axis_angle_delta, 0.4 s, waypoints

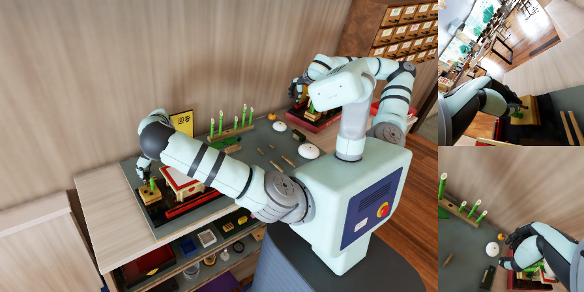R 499 -249 1056, 0 0 -100, 96 -27 0, 26, tips 13 20 104, 20 58 105, 5 59 105. L 502 423 905, -5 -1 -100, 55 -84 -2, 0, tips 13 -35 104, 21 -45 106, 5 -42 105. Base. Camera -178 592 1584, 65 -44 -62, -53 -85 5

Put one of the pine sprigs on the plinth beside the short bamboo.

right position: 0.0 0.0 0.0; rotation: 1.00 -0.08 0.02 0.1; gripper: 2.6; thumb: 0.0 0.0 0.0; index: 0.0 -0.1 0.1; middle: 0.0 0.0 0.0
left position: 0.0 0.0 -0.6; thumb: 0.3 -0.9 -0.3; index: -0.2 0.8 -0.3; middle: 0.0 0.2 -0.1
base: 0.0 0.0 0.0
